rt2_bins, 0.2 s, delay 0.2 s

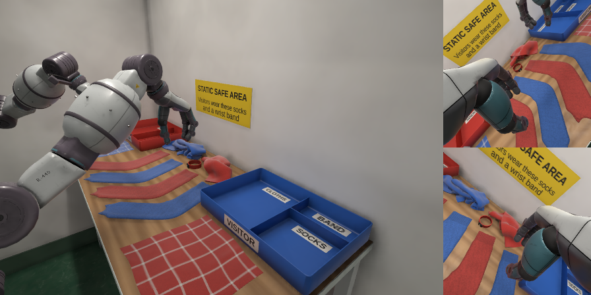R 707 -151 213, -1 0 -100, 98 19 -1, 53, tips 22 21 153, 30 95 155, 6 94 154. L 529 115 213, 0 1 -100, -94 35 0, 54, tips 22 -20 153, 30 -95 155, 6 -94 154. Base. Camera 382 -884 477, 54 76 -36, 82 -57 1

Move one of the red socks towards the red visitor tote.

0 142 144 107 128 128 134 149 128 128 128 128 128 128 128 128 128 119 106 108 127 127 117 162 128 123 127 128 132 127 128 131 127 128 128 128
